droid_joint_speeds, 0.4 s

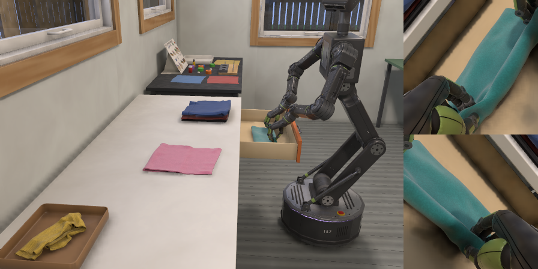R joints 39 36 -98 105 -4 -63 85, 356 -97 685, 2 -5 -100, 97 25 1, 4, tips 16 54 121, 20 73 125, 4 72 124, -13 71 122, -27 73 109. L joints 26 40 -82 108 -5 -60 71, 346 116 689, 1 6 -100, -96 26 0, 1, tips 18 -48 120, 21 -65 126, 5 -63 125, -13 -58 122, -28 -60 110. Torso joints 454. Base. Camera 499 2149 1534, 13 -92 -38, -99 -14 0

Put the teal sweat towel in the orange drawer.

[0.01, 0.02, 0.00, 0.03, 0.01, 0.00, -0.02, 0.39, -0.006, -0.133, 0.026, 0.003, 0.047, 0.008, 0.000, 0.034, 0.005, 0.000, 0.017, 0.000, 0.000, 0.023, 0.000, 0.01, 0.00, 0.00, 0.02, 0.01, -0.04, -0.02, 0.39, -0.008, 0.118, 0.023, 0.002, -0.074, 0.011, 0.000, -0.056, 0.006, 0.001, -0.041, -0.001, 0.003, -0.047, -0.001, 0.000, 0.000, 0.000, 0.000]
